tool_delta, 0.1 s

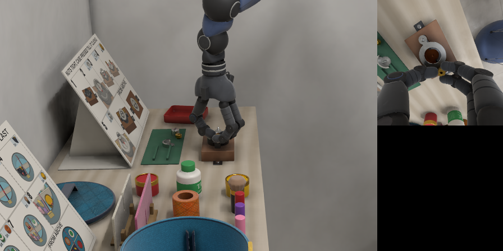R 44 605 1487, 1 100 0, 80 0 -60, 3, tips 0 -15 158, 15 10 160, -15 9 160. Base. Camera 1459, -2 36 93, 100 5 0

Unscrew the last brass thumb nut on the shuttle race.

R500500499501499453497t500505498i500493497m500496498 B500500500
